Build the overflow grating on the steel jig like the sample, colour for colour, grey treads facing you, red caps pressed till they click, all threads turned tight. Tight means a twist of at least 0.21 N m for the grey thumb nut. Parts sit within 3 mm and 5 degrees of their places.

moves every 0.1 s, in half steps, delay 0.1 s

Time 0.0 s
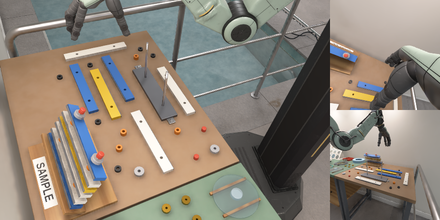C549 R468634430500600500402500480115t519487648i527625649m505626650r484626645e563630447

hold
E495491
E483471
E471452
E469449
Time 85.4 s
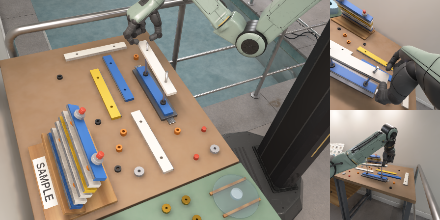C549 R496673473506599488410500457023t523527628i523585629m508553580r487550572e588658468

Rm500500507r500499506
R500500500r500499505
Rt500502500i500498500m500501502
Rt500505500i500495500m500500501
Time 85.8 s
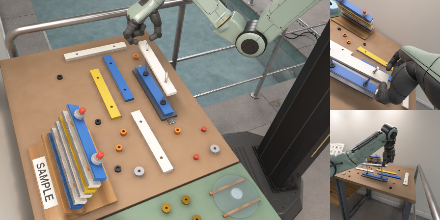C549 R496673473506599488410501456023t522527629i522586630m508552589r487549579e588658469

Rr500500501
Ri500495500
Rt500502500i500495500
hold
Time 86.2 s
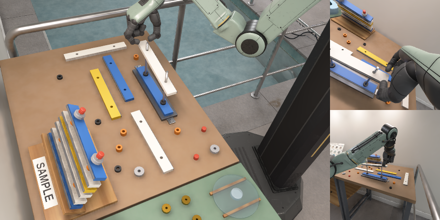C549 R496673473506599488410501456016t522532629i523581630m508552589r487549580e587658469

Rt500502500i501495500
Rt500503500i501495500
Rt500503500i501495500
Rt500503500i500495500
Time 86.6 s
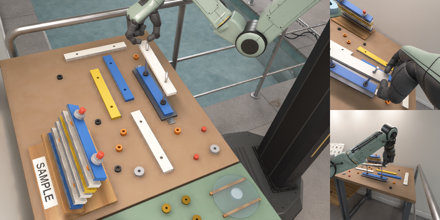C549 R496673473506599488410501456009t522535629i524574630m508552589r487549580e587658469

Rt500503500i500495500
Rt500503500i500495500
Rt500504500i501495500
Ri501495500
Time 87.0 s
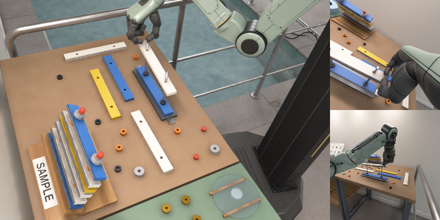C549 R497673473506599488410501456003t522538629i524568631m508552589r487549580e588658469

Rt500504500i501495500
Rt500505500
Rt500505500i500498500
Rt500505500
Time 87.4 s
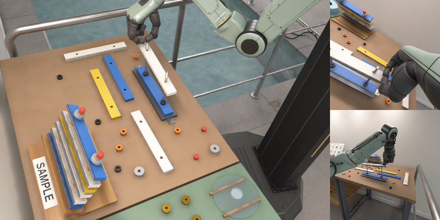C549 R497673473506599488410501456000t522543629i525563631m508552589r487549580e588658469

Rt500505499
Rt500505499
Rt501505497i501495497m500500499r500500499
Rt500501498i500497498m500500496r500500496
Rt500501499
